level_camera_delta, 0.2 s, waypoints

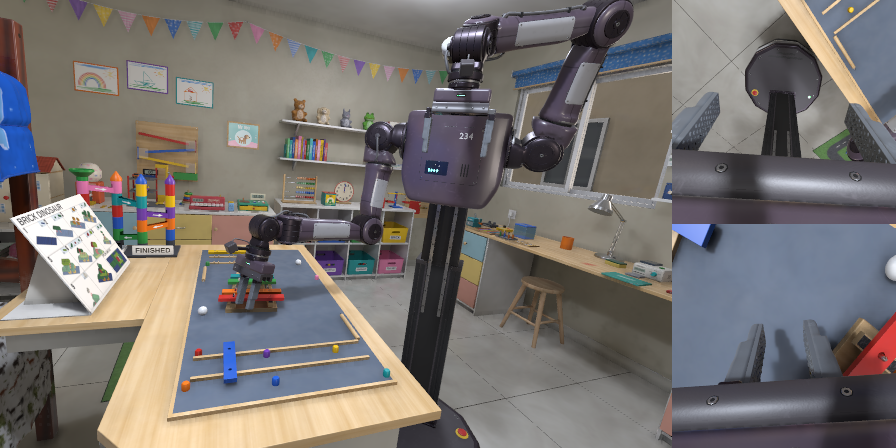R -209 409 825, -16 97 -21, -80 0 60, 33. L 254 -39 730, 0 100 0, -91 0 41, 110. Base. Camera 484, 2 20 98, 100 -10 0

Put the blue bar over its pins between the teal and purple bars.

R506498453500469500500 L499500501500500500500 B500500500
